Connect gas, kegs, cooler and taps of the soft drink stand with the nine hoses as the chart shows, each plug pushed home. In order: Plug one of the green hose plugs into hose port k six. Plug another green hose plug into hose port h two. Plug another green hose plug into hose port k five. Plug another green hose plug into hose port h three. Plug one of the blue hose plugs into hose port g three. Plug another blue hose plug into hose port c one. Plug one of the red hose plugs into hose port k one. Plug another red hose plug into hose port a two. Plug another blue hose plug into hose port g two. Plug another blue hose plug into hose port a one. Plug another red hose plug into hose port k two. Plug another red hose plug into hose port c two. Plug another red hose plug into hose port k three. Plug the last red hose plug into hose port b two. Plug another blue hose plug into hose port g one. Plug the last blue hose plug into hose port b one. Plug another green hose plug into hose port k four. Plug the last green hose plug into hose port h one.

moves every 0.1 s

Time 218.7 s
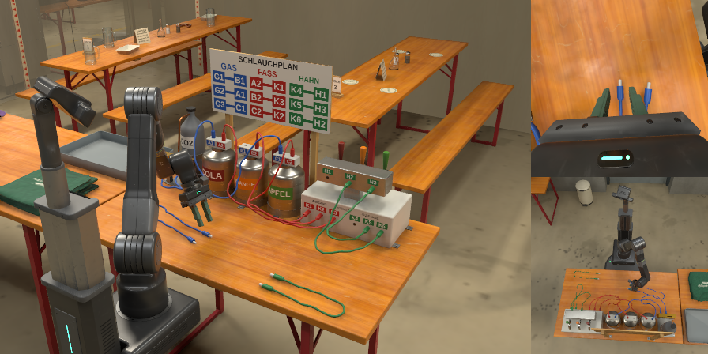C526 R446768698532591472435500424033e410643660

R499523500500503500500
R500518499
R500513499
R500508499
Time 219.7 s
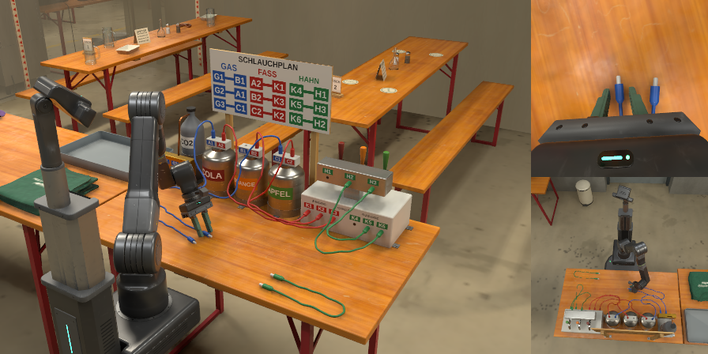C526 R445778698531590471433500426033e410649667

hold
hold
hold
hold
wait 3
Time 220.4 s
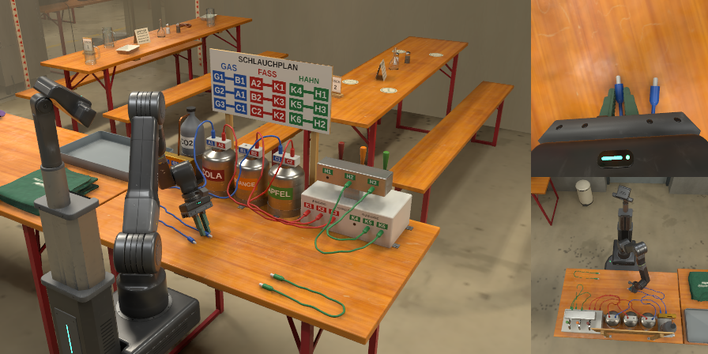C526 R445778698531590471433500426014e410649667

R500490499
R500478499
R499464500501497500500
R498453501500494500500
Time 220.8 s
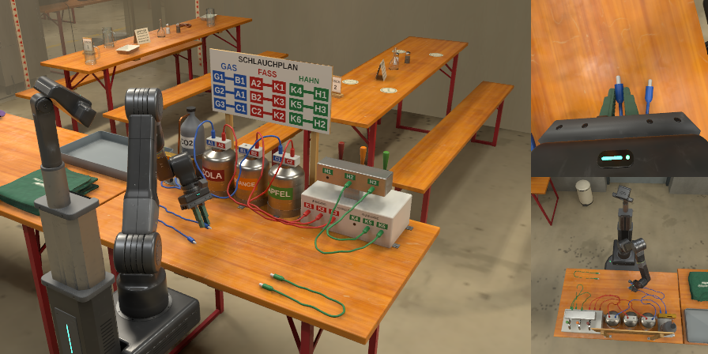C526 R445767699532591473435500424014e410644661

R496444503500490500500
R494440506500487500500
R491438509500485499500
R488439512499484499500
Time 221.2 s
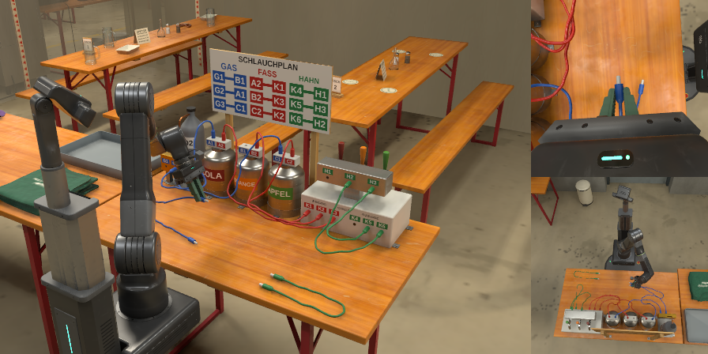C526 R442742702537591480451501413014e407634644

R484441516499483500500
R480444519500482500500
R476448523500481500500
R472451527500480500500
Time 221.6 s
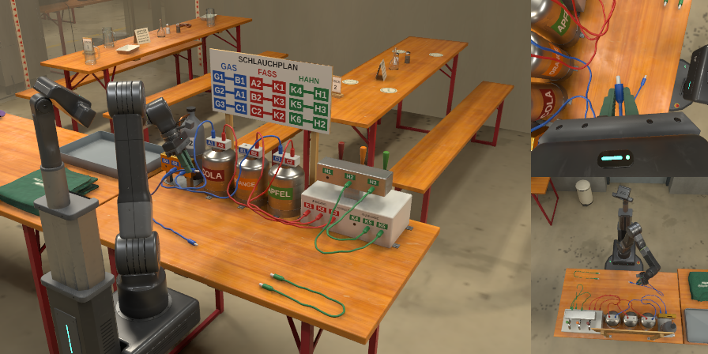C526 R433718711542590490476500403014e404630633

R468457531500480500500
R464463534500480500500
R461472538500479500500
R459480542500479500500
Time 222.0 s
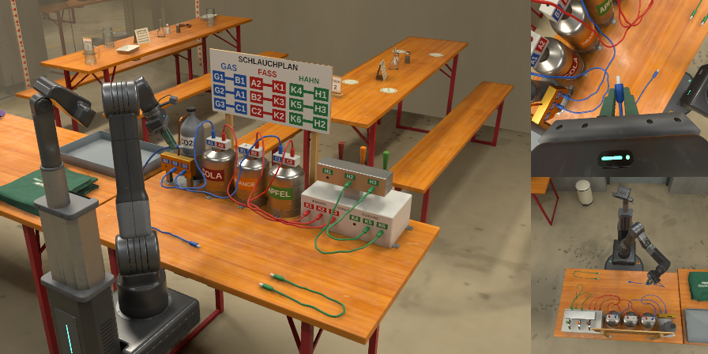C526 R419705725543590501503500400014e400631635

R458490544500479500500
R458500545500479501500
R460511545501479501500
R463520545501479500500
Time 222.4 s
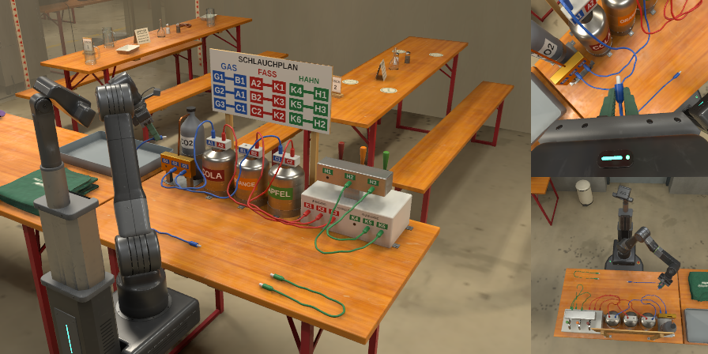C526 R399705747540590516537500407014e392637647

R466529543501479500500
R470537541501480501500
R475543539501481501500
R479548537500481500500
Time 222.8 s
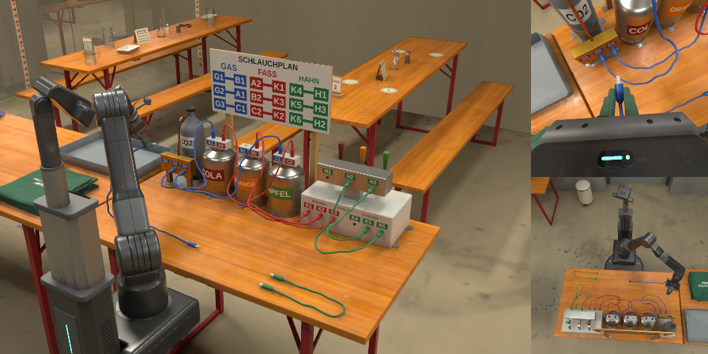C526 R388719762535590525559500419014e385646660

R485552534501482500500
R490554532501483501500
R496555530501484501500
R501555529500486501500
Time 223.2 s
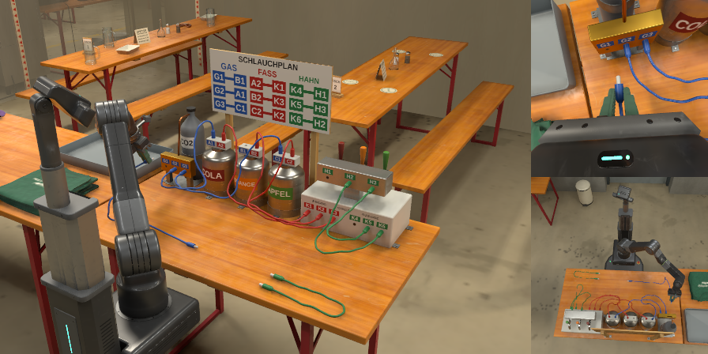C526 R383744779526590534579499439014e382657672

R507548528500489500500
R512538527501492500500
R513523523501495501500
R511511517
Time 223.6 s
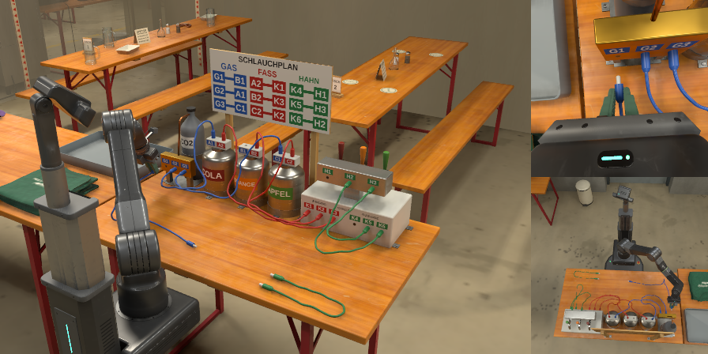C526 R386758789523590536585500448014e383669683

R508503508
hold
hold
hold
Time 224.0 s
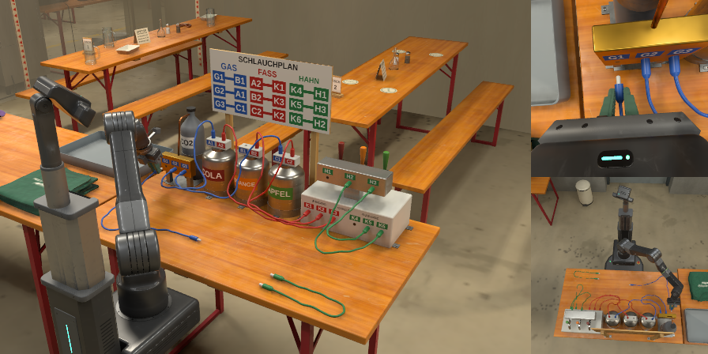C526 R388759791522590536585500448014e384670685

hold
hold
hold
R500498498
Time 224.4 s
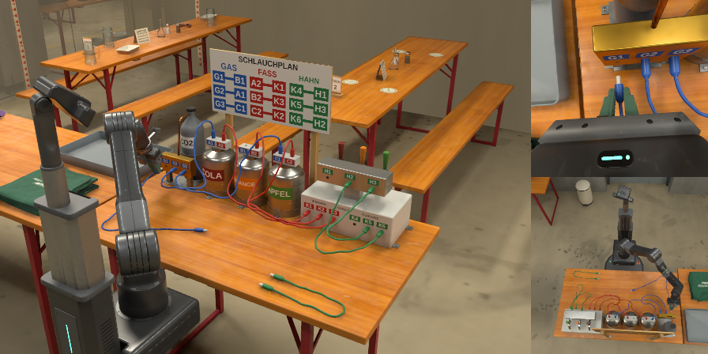C526 R388759791522590536585500448014e384670685

hold
R500498499
hold
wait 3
R504499503
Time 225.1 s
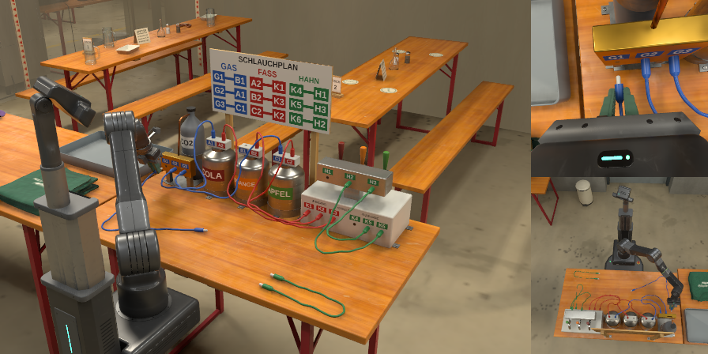C526 R388759791522590536585500448014e384670685

R507499507
R508500509
R506499508501500500500
R505500507501500499500
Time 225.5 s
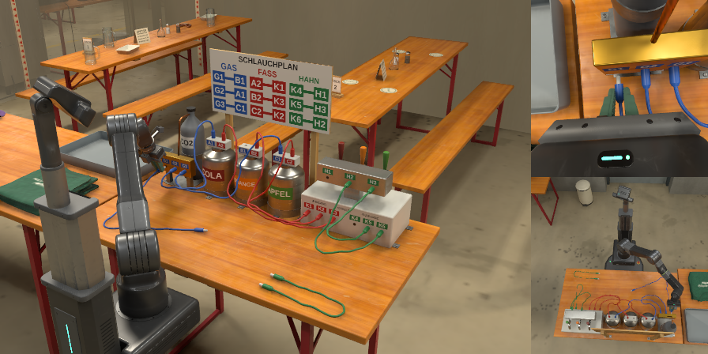C526 R391759795522590537585500448014e385673687

R504499506
R504499506501500499500
R504498506
R505499506502500500500
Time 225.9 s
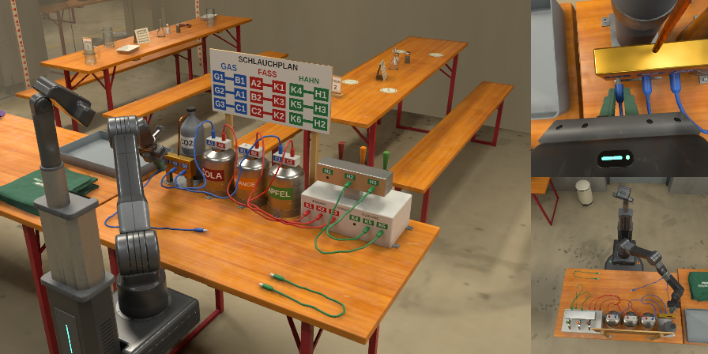C526 R392759798523590537585499448014e385676689

R506499507
R506499508
R507499509
R507499510502500499500
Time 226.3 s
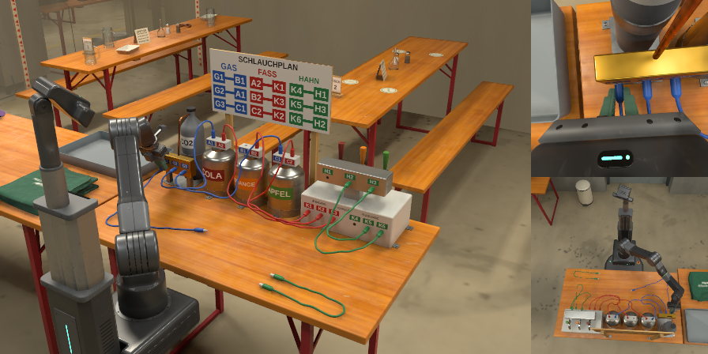C526 R394759800523590537585500448014e386678690

R507499510
hold
hold
hold
R504499505502500500500
